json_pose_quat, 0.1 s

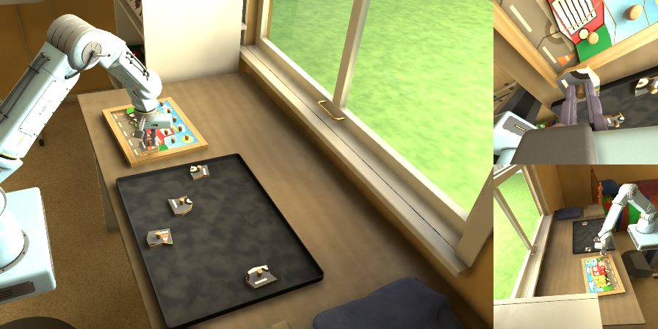R 516 280 846, -1 0 -100, 97 -24 -1, 13. Base. Camera 254 -912 1689, 37 70 -61, 91 -41 7
{"arm": {"position": [0.516, 0.280, 0.846], "rotation": [0.003, -0.788, -0.616, 0.001], "gripper": 0.013}, "base": [0.000, 0.000, 0.000]}

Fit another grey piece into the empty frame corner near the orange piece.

{"arm": {"position": [0.500, 0.310, 0.836], "rotation": [0.004, -0.752, -0.659, -0.001], "gripper": 0.009}}
